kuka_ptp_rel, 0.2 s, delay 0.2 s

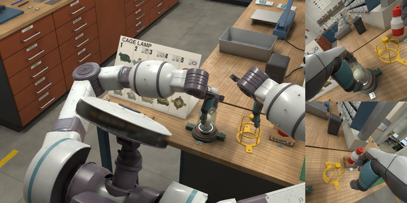R joints 152 58 -100 120 -109 98 -86, 699 -282 169, 0 0 -100, 80 -60 0, 46, tips 22 25 153, 34 91 155, 9 91 154. L joints 127 27 -78 114 59 -97 81, 706 -56 114, 0 1 -100, -100 1 0, 68, tips 22 -14 153, 34 -102 155, 9 -103 154. Torso joints 299. Base. Camera -391 -361 1021, 71 36 -60, 45 -89 -1

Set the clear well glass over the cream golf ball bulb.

L: PTP_REL {A1 -0.95, A2 0.08, A3 -0.45, A4 0.26, A5 -1.06, A6 0.39, A7 0.27}
L: GRIP(53.4)
